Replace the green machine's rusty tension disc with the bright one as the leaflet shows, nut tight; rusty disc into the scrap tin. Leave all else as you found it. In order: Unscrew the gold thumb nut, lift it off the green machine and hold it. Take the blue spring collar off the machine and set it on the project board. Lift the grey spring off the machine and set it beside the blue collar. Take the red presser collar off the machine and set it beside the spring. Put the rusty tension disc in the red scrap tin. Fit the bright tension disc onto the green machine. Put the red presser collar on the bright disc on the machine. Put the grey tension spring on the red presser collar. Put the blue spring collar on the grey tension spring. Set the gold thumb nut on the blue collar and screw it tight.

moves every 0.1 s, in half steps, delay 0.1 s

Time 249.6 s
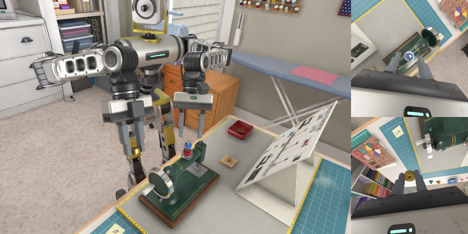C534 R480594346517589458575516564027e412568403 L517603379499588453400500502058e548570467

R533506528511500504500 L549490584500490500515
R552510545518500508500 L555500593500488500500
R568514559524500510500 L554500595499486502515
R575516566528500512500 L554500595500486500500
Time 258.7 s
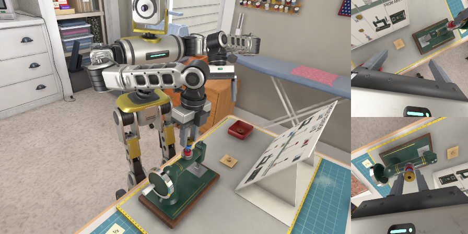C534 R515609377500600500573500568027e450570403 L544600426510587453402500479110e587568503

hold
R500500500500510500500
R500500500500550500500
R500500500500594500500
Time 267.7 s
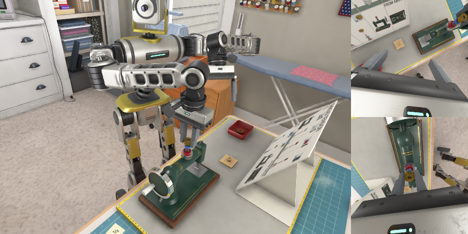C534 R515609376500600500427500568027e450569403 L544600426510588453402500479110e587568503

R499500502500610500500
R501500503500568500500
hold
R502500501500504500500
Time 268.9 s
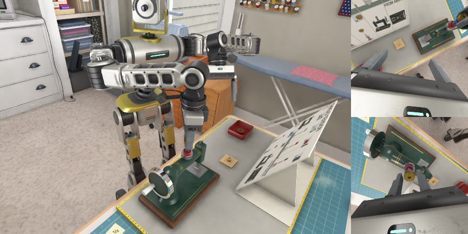C534 R515610376500600500494500600037e449569403 L544600426510587453402499479110e587568503

R500500500500406500500
R500500500500386500500
R500500500500382500500
R500500500500382500500
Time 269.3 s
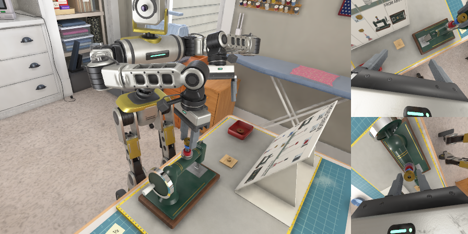C534 R515609376500600500439500579037e450569403 L544600426510587453402500479110e587568503

R500500500500382500500
R500500500498382499500
R500500500498382499500
R500500500500382500500
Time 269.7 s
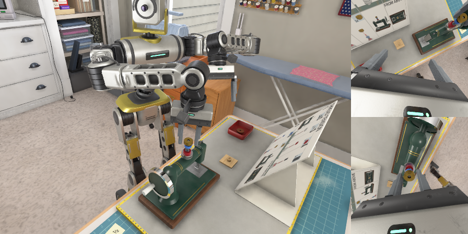C534 R515610377500600500400500501037e450570403 L544600426510588453402499479110e587568503

R500500500500382500500
R500500500500382500500
R500500500500382500500
R500500500500382500500
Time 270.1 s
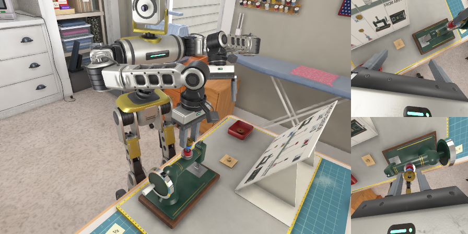C534 R515610377500600500437500422037e450570403 L544600426510588453402499479110e587568503

R500500500500384500500
R500500500500384500500
R500500500500382500500
R500500500500382500500
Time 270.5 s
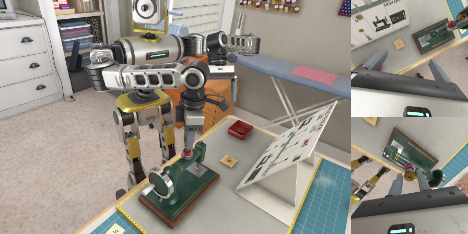C534 R515610377500600500521500402037e450570403 L544600426510588453402500479110e587568503

R500500500500382500500
R500500500500382500500
R498500499500382500500
R498500499500382500500
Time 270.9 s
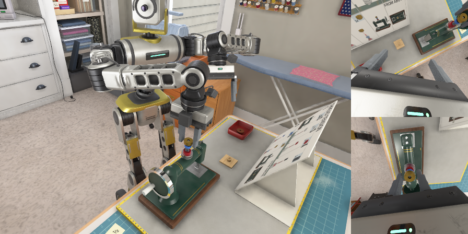C534 R515610377500600500590500456037e450570403 L544600426510587453402499479110e587568503

R500500500500382500500
R502500501500382500500
R500500500500390500500
R500500500500432500500
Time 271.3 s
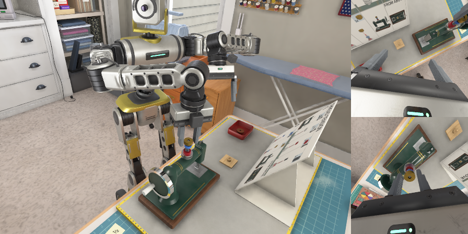C534 R515610377500600500590500543037e450571403 L544600426510587453402500479110e587568503

R500500500500478500482
hold
R500500500500500500500
hold
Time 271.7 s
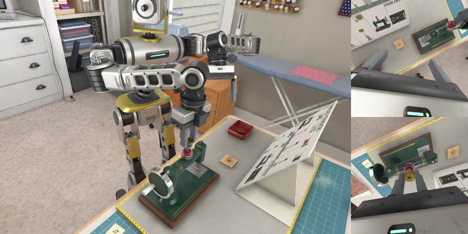C534 R515610377500600500574500568027e450571403 L544600426510587453402500479110e587568503

R500500500500508500500
R500500500500550500500
R500500500500594500500
R500500500500614500500
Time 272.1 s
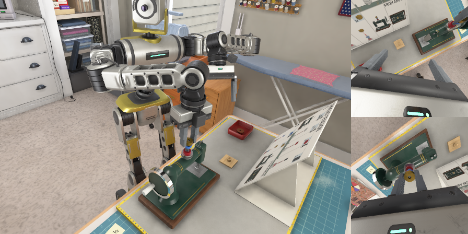C534 R515610377500600500588500547027e450571403 L544600426510588453402500479110e587568503

R500500500500618500500
R500500500500618500500
R500500500500618500500
R498500499502618501500
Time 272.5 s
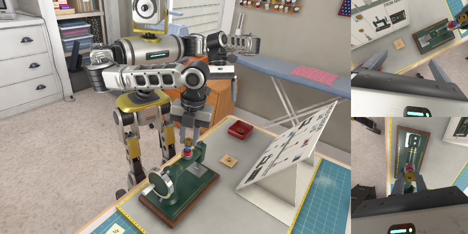C534 R515610377500600500592500460027e450571403 L544600426510588453402499479110e587568503

R498500499502618501500
R498500499500618500500
R498500499500618500500
R497500501500618500500
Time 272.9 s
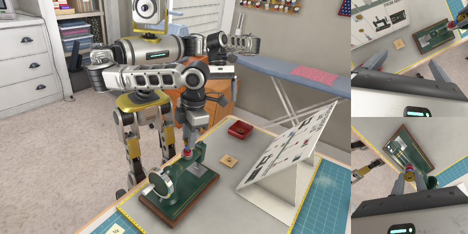C534 R515610376500600500526500403027e450571403 L545600426510588453402499479110e587568503

R497500501500618500500
R497500501502618501500e497490501
R497500501502618501500
R497500501502618501500
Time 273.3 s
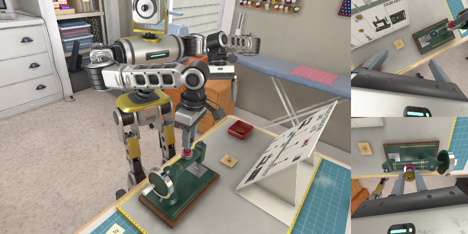C534 R515610376500600500441500420027e450570403 L545600426510588453402499479110e587568503

R497500501502618501500
R499500502502618501500
R499500502500618500500
R499500502500618500500
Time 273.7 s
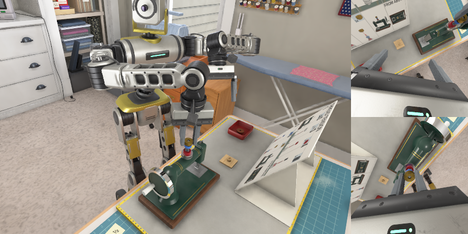C534 R515610376500600500400500497027e450569403 L544600426510588453402499479110e587568503

R499500502502618501500
R499500502500618500500
R499500502500618500500
R499500502500618500500
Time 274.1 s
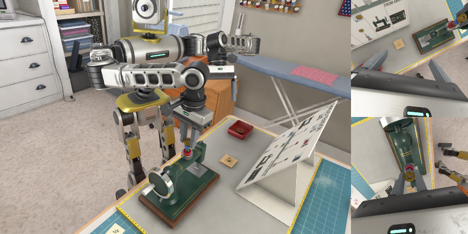C534 R515610376500600500435500576027e449569403 L544600426510588453402500479110e587568503

R501500503500610500500
R501500503500568500500
hold
hold
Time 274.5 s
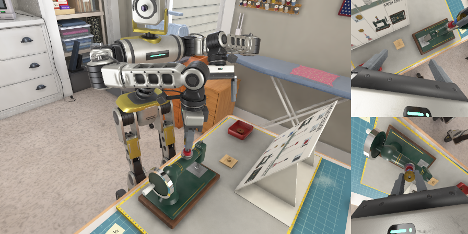C534 R515610376500600500493500600027e449568403 L544600426510588453402500479110e587568503

R502500501500500500500
hold
R502500501500500500510
R502500501500498500509
hold
R498500499500500500500
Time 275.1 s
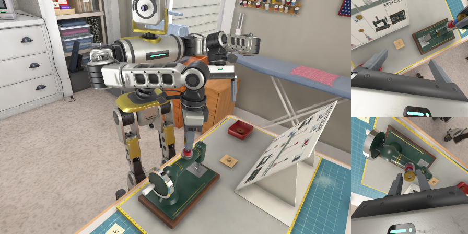C534 R515610377500600500493500600036e450568404 L544600426510588453402500479110e587568503

R498500499500492500500
R500500500500452500500
R500500500500408500500
R500500500500388500500
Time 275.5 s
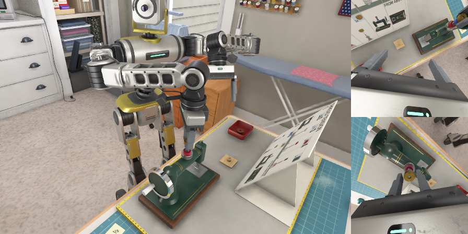C534 R515610377500600500478500597036e450569403 L544600426510587453402500479110e587568503

R500500500500386500500
R500500500500386500500
R500500500500384500500
R500500500500384500500
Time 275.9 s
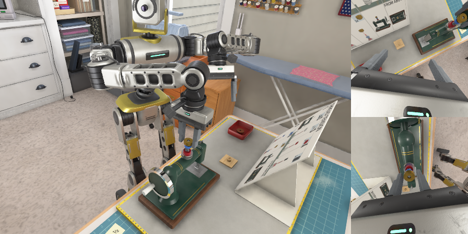C534 R515610377500600500407500537036e450569403 L544600426510587453402499479110e587568503

R500502500500384500500
R500502500500384500500
R500500500500386500500
R500498500500386500500
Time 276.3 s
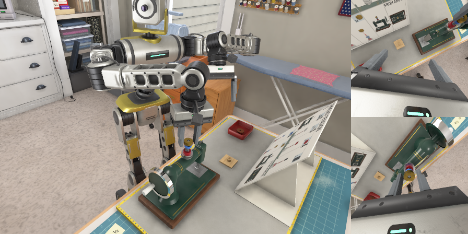C534 R515610377500600500408500461036e450570403 L544600426510587453402500479110e587568503

R500500500500384500500
R500500500500384500500
R500500500501386498500
R500500500501386498500
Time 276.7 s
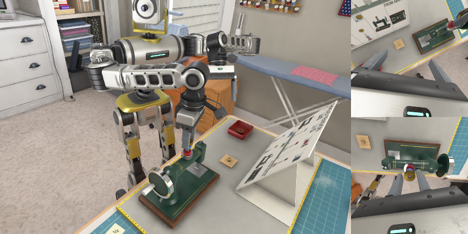C534 R515610377500600500471500404036e450570403 L544600426510588453402500479110e587568503

R500500500500384500500
R500500500500384500500
R500500500500386500500
R500500500500386500500
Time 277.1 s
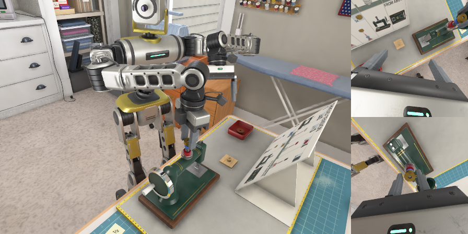C534 R515610377500600500555500417036e450570403 L544600426510587453402499479110e587568503

R500500500500384500500
R500500500500384500500
R500500500500392500500
R500500500500434500500
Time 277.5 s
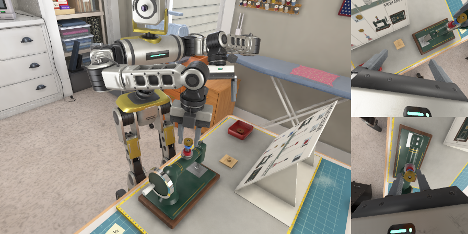C534 R515610377500600500599500489036e450570403 L544600426510587453402499479110e587568503

R500500500500478500482
hold
hold
hold
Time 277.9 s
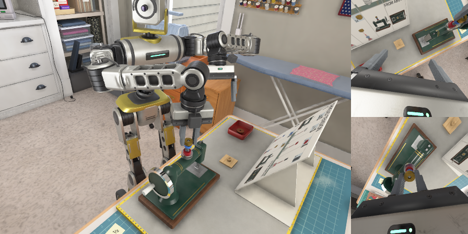C534 R515610377500600500598500519027e450570403 L544600426510587453402499479110e587568503

R500500500500508500500
R500500500500548500500
R500500500500590500500
R500500500500608500500
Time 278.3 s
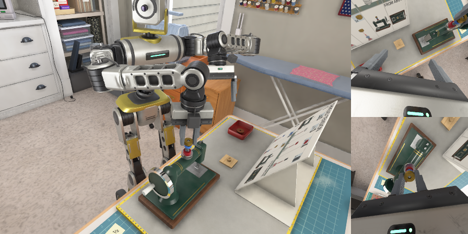C534 R515610377500600500600500503027e450570403 L544600426510588453402499479110e587568503

R498500499500612500500
R498500499500614500500
R498500499500614500500
R498500499500612500500
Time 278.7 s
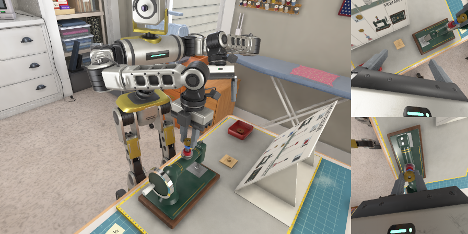C534 R515610377500600500569500428027e450570403 L545600426510588453402499479110e587568503

R498500499500612500500
R497500501502612501500
R497500501502612501500
R497500501502614501500
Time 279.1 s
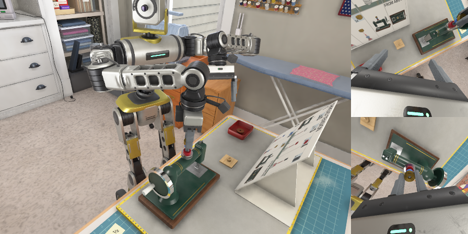C534 R515610376500600500491500400027e450570403 L545600426510588453402499479110e587568503

R497500501502614501500
R497500501502612501500
R497500501502612501500
R499500502502612501500
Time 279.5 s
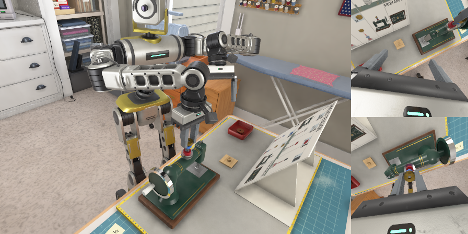C534 R515610376500600500418500442027e450570403 L545600426510588453402499479110e587568503

R499500502500612500500
R499500502500612500500
R499500502500614500500e500492500
R499500502500614500500
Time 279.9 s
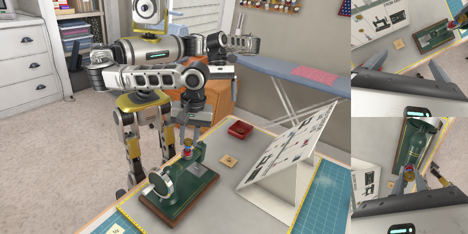C534 R515610376500600500403500524027e450570403 L544600426510588453402500479110e587568503

R499500502500606500500
R500500500500566500500
R498500499502524501500
hold
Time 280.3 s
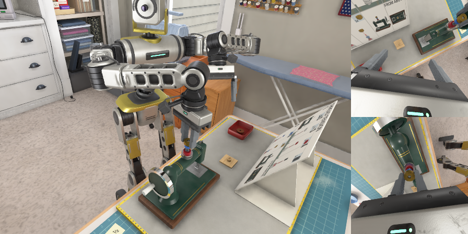C534 R515610376500600499441500581027e450569403 L545600426510588453402499479110e587568503

R500500500500502500500
hold
hold
R500500500500546500500
R500500500500582500500
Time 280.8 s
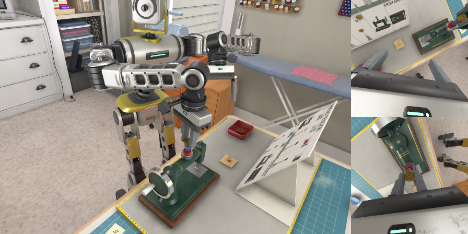C534 R515610376500600500446500584027e450569403 L544600426510588453402499479110e587568503

R500500500500560500500
R499500502500522500500
hold
hold
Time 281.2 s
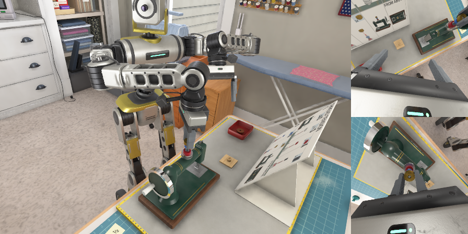C534 R515610376500600500478500598027e450569403 L544600426510588453402499479110e587568503

hold
R498500499500500500519
hold
hold
hold
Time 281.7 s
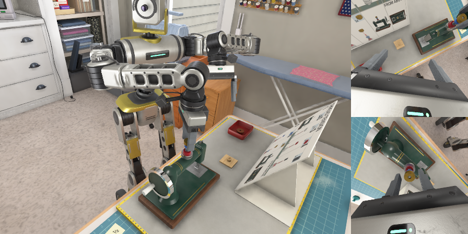C534 R515610376500600500478500598046e449569403 L544600426510587453402500479110e587568503

R502488501
R501466503
R484452503494496498513
R453450503487490495500
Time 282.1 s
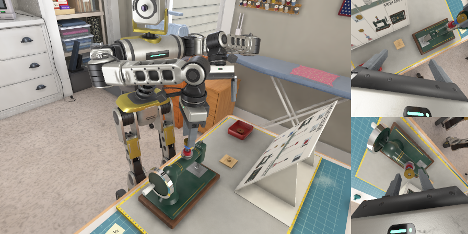C534 R515605377500600499478501598046e450567404 L545600426510588453402499479110e587568503

R425460504479484495520
R413476506473480493500
R409486507473478493515
R408488509473478493500
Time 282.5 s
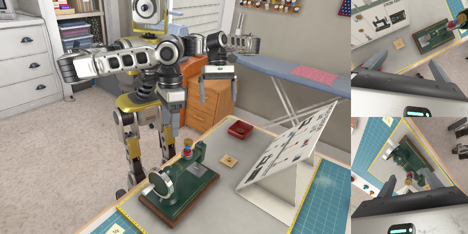C534 R498598378506598482466519592088e431565401 L544600426509588453402499479110e587568503

R408488509473480493515
R411488508473480493500
R424488506477482494506
R446492505484486497500
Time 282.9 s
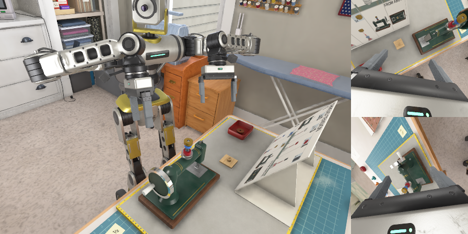C534 R479595380516592463455540580110e404568405 L544600426509588453402499479110e587568503

R469496504492492499500
hold
R498500499500500500500
hold
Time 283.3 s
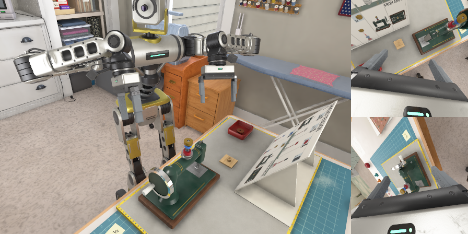C534 R473594381519589459451545575110e395570409 L544600426510588453402499479110e587568503

hold
hold
hold
hold
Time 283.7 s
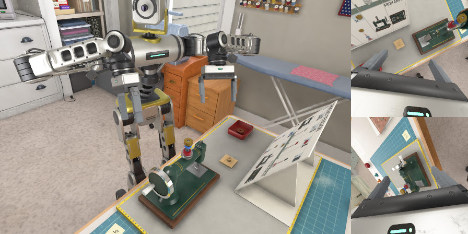C534 R473594380519589459451545575110e394570409 L544600426510587453402500479110e587568503

hold
hold
hold
hold
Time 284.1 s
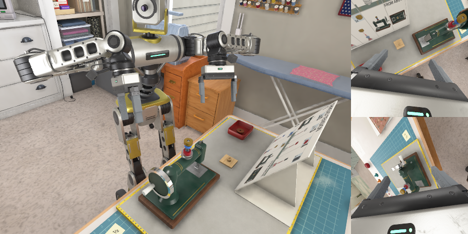C534 R473594380519589459451545575110e395570409 L544600426510587453402500479110e587568503

done
